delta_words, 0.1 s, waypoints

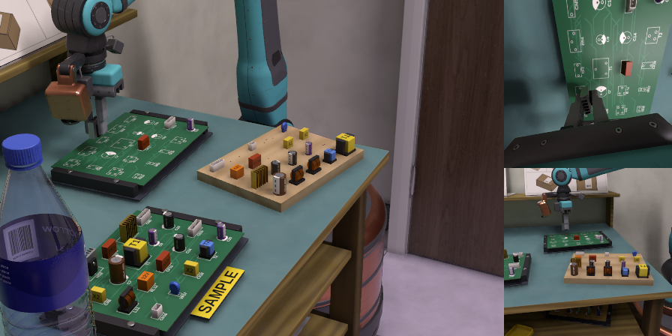R -304 663 1438, 1 100 0, 97 -1 -24, 15. Camera 1582, -1 46 89, 100 2 0

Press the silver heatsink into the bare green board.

R left 22 down 9 near 3 cw 8 close 15
